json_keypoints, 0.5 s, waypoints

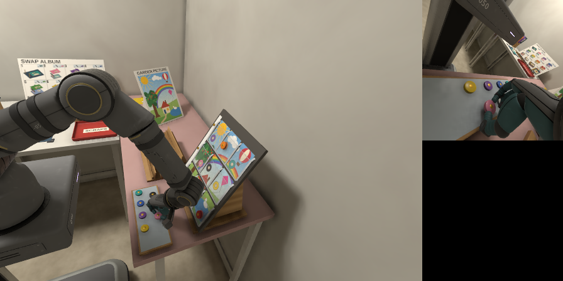R 395 -37 21, -1 1 -100, -56 83 2, 12, tips 14 21 90, 15 54 92, 5 37 58. Base. Camera 333 -450 611, 39 73 -56, 91 -40 11
{"arm": {"points": [395.8, -38.3, 140.7, 404.0, -49.7, 20.5, 386.1, -23.5, 21.0], "thumb": [13.8, 21.2, 90.3], "index": [14.5, 54.2, 91.7], "middle": [5.3, 36.7, 57.9]}, "base": [0.0, 0.0, 0.000]}

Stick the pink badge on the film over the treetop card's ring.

{"arm": {"points": [406.3, -22.7, 177.4, 442.5, -33.0, 62.5, 426.7, -9.6, 59.0], "thumb": [14.1, 22.9, 90.2], "index": [14.5, 51.9, 91.0], "middle": [5.3, 36.7, 58.1]}}
